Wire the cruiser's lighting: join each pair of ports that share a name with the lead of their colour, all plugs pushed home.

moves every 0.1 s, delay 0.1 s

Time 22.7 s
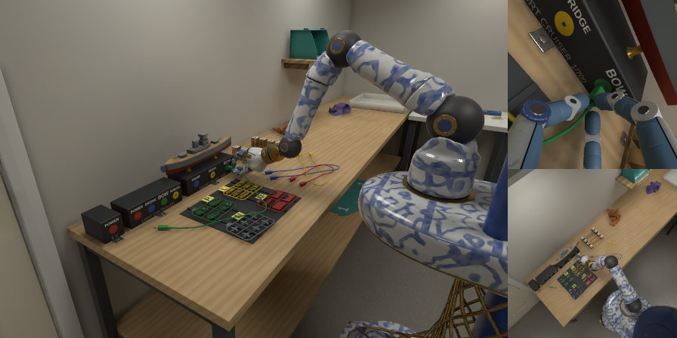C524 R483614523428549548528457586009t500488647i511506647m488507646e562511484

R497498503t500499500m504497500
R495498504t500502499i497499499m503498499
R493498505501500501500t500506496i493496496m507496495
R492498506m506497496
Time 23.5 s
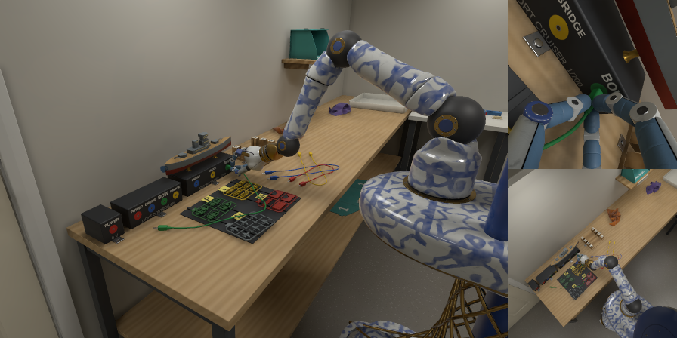C524 R481614524427549548527457586005t500489646i508504645m489505646e561511484

R492498508
hold
hold
hold
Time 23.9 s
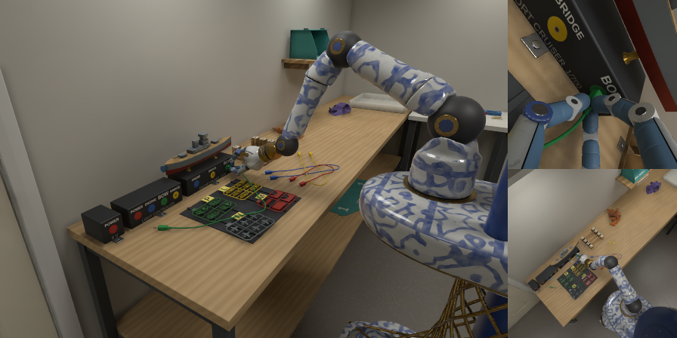C524 R481613525427549548527457586006t500488647i506503644m487504646e561511484

hold
R496499505
R500499502
R501500501
R502500501t500506497i498499499m507499498
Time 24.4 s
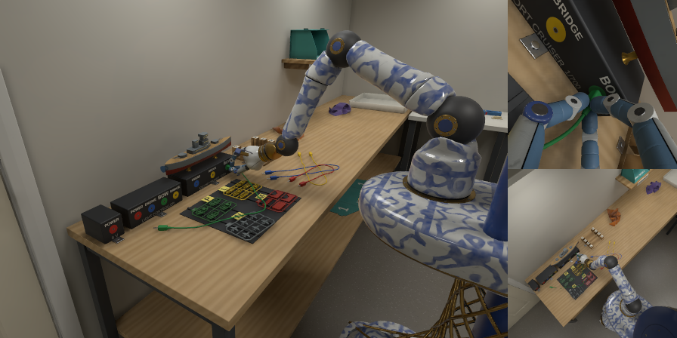C524 R481613524427549548528457586006t500488648i505503644m487504646e562511484

Rt500502499i499500499m502499499
Rt500499500i500500499m499499500
Rt500498500i501500500m498500500
Rt500498500i502501500m497501500
Rt500498500i503502501m497502500
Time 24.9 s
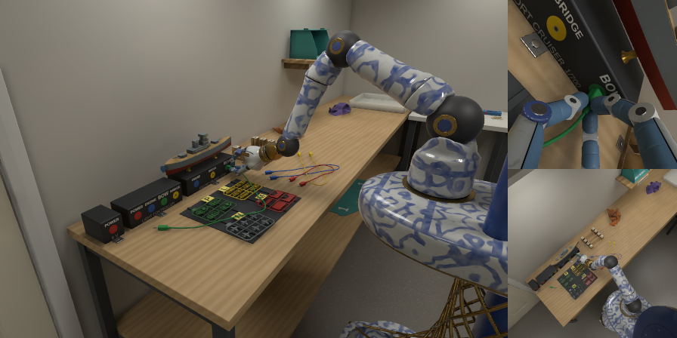C524 R481613525427548548528456586008t500485648i506503644m486505646e562511485

Rt500494500i507504501m495503500
Rt500490499i511506502m493506500
Ri510506501m495505500
Rt500496499i507504501m498504500
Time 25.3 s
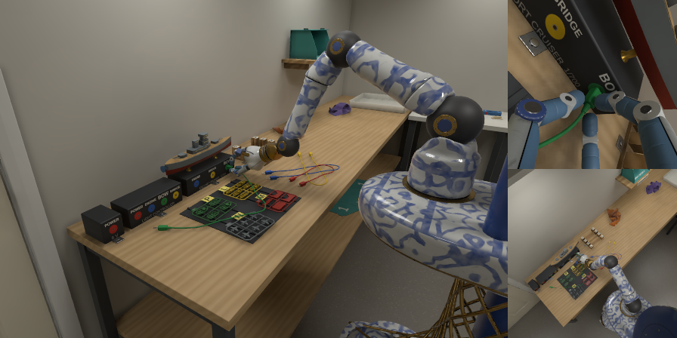C524 R481613525427548549528456585024t500478647i514508646m481509646e562511485

Rt500500499i504502501
Rt500502500i502501501
hold
R501499499
R502498498
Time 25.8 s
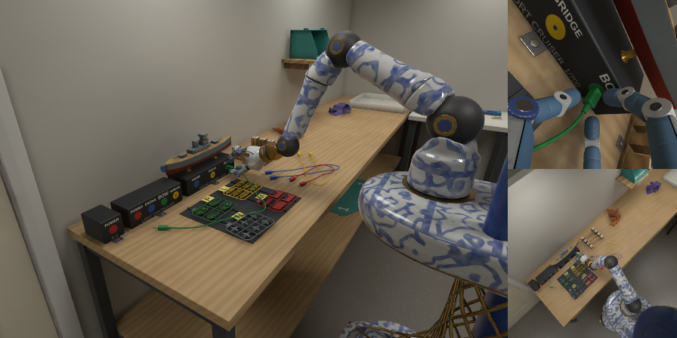C524 R482613525427548549528456585029t500477647i519511647m480511646e562511484

R505489492
R506479483500498500500
R503472467499493499500
R497471453499489498500
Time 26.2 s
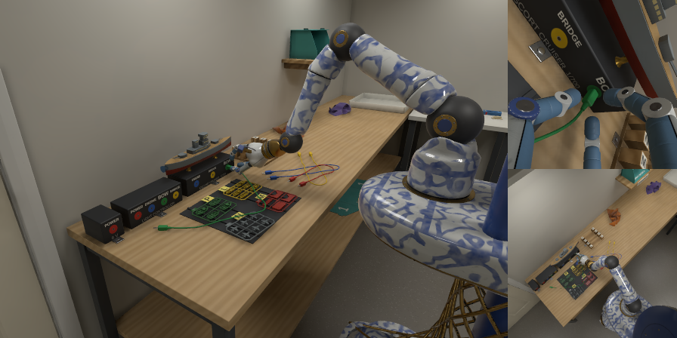C524 R483606517425549545524456587029t500477647i519511647m480511646e564503481

R490475444499486498500
R484481439499485498500
R480487439499484498500
R478490438499484498500
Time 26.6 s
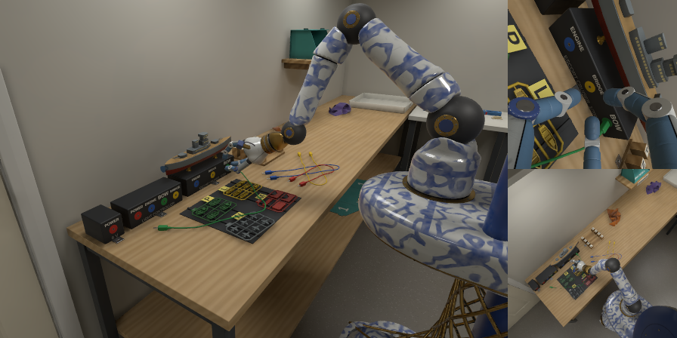C524 R477598493419551529505457590029t500477647i519511647m480511646e565494473

R476494438499484498500
R475498439499485498500
R473501440499484498500e483504483
R472505441499484498500e481508484
